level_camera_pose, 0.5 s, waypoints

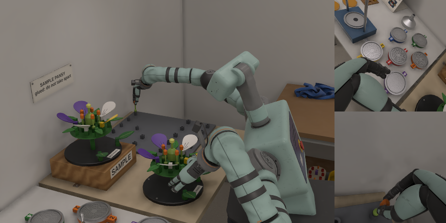R -181 834 2006, -24 97 -9, -34 0 94, 4, tips 13 27 105, 14 49 106, 6 37 60. L 25 642 1042, -17 48 86, 64 -62 46, 81, tips 13 10 103, 18 -89 104, 3 -89 105. Base. Camera 1680, -1 41 91, 100 3 0
R455708752476597491466500594004t500500500i500500500m500500500 L506660510483548586564438546081t500500500i500500500m500500500 B500500500

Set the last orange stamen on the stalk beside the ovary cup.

R457687745477597489459500591000t500504499i501495499m500500498
